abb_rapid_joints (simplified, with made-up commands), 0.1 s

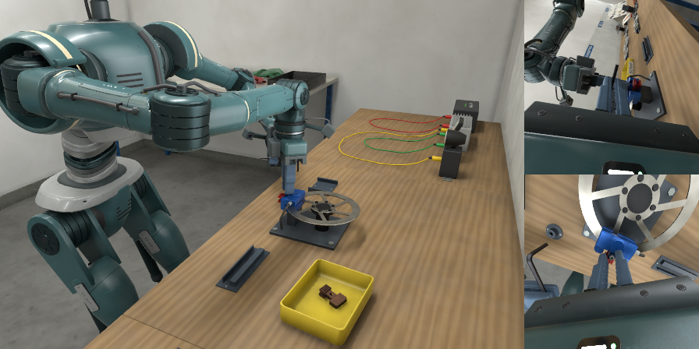R joints 85 10 -91 85 -95 88 -135, 452 23 94, 0 -1 -100, 50 -86 1, 13. L joints 38 64 -71 111 -1 34 -34, 395 97 129, 22 -98 2, 0 -2 -100, 3. Torso joints 388. Base. Camera 658 -777 476, -29 87 -39, 95 32 0
T_ROB_R: MoveAbsJ [84.9,9.6,-91.0,85.0,-95.0,88.2,-134.6], v10, fine, tool0;
T_ROB_R: g_MoveTo 13.2;
T_ROB_L: MoveAbsJ [38.0,64.2,-70.5,111.4,-0.7,34.3,-34.2], v10, fine, tool0;
T_ROB_L: g_MoveTo 3.3;
Set_torso [388.1];
Set_base [0.0,0.0,0.0];

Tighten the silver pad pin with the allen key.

T_ROB_R: g_MoveTo 0.2;
T_ROB_L: MoveAbsJ [38.1,64.2,-70.6,111.3,-0.9,34.3,-34.1], v10, fine, tool0;
T_ROB_L: g_MoveTo 0.0;
Set_base [-0.1,0.0,0.0];
